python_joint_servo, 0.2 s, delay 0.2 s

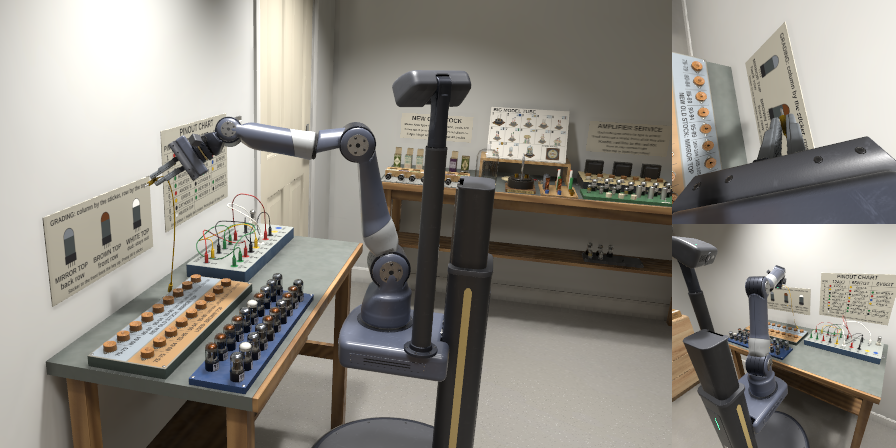R joints -17 22 60 21 43 82, 644 231 385, 71 47 -52, 57 5 82, 10. Torso joints 378. Base. Camera -168 1675 767, 21 -93 -29, -97 -23 3
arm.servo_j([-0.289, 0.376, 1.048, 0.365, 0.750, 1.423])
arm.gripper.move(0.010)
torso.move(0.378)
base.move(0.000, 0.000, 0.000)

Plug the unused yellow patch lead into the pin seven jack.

arm.servo_j([-0.155, 0.136, 1.309, 0.542, 0.815, 1.050])
arm.gripper.move(0.000)
